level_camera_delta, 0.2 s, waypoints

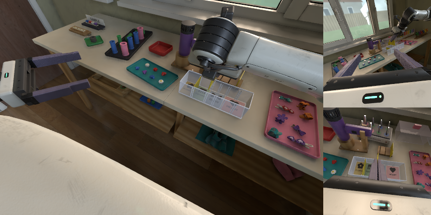R 190 301 393, 38 71 59, 84 0 -54, 2. L -237 243 336, 88 7 48, 47 6 -88, 128. Base. Head 25 52. Camera 423, 0 78 62, 100 0 0

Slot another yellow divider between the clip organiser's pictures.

R500503500500500500498 B500500500
